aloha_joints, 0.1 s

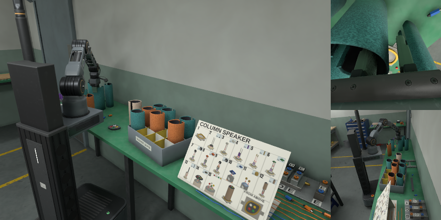R joints -31 45 84 0 51 98, 512 276 181, 0 0 -100, -92 -40 0, 34. Torso joints 572. Base. Camera -811 -1060 707, 83 43 -36, 47 -88 2
[-0.547, 0.781, 1.473, 0.005, 0.889, 1.707, 0.36, 0.572, 0.000, 0.000, 0.000]

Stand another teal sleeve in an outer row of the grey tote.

[-0.548, 0.780, 1.473, 0.005, 0.890, 1.707, 0.00, 0.572, 0.000, 0.000, 0.000]
